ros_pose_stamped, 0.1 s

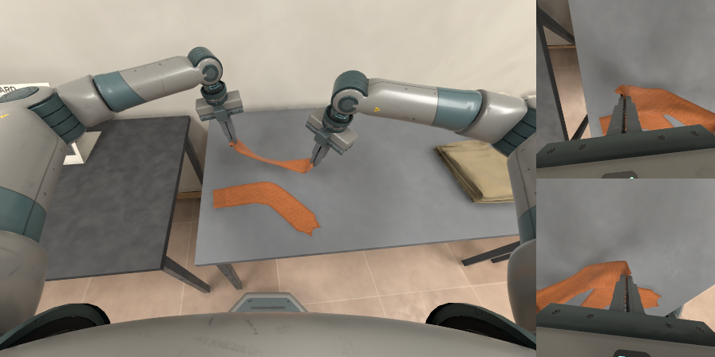R 567 -153 951, 10 9 -99, -73 -67 -13, 3. L 665 123 952, 5 -12 -99, 17 -98 13, 3. Base. Head 0 54. Camera 130 0 1471, 58 0 -82, 0 -100 0
right_pose: {position: {x: 0.5670, y: -0.1530, z: 0.9511}, orientation: {x: -0.914, y: 0.401, z: -0.028, w: 0.061}}
right_gripper: {position: 0.0032}
left_pose: {position: {x: 0.6649, y: 0.1226, z: 0.9519}, orientation: {x: 0.994, y: 0.087, z: 0.018, w: 0.064}}
left_gripper: {position: 0.0035}
base: {forward: 0.0000, left: 0.0000, turn_left: 0.000}
head: {pan: -0.001, tilt: 0.951}

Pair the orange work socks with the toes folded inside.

right_pose: {position: {x: 0.5535, y: -0.1618, z: 0.9547}, orientation: {x: -0.919, y: 0.388, z: -0.024, w: 0.064}}
right_gripper: {position: 0.0008}
left_pose: {position: {x: 0.6445, y: 0.1169, z: 0.9555}, orientation: {x: 0.993, y: 0.099, z: 0.009, w: 0.070}}
left_gripper: {position: 0.0029}
base: {forward: 0.0000, left: 0.0001, turn_left: 0.000}
head: {pan: 0.001, tilt: 0.948}
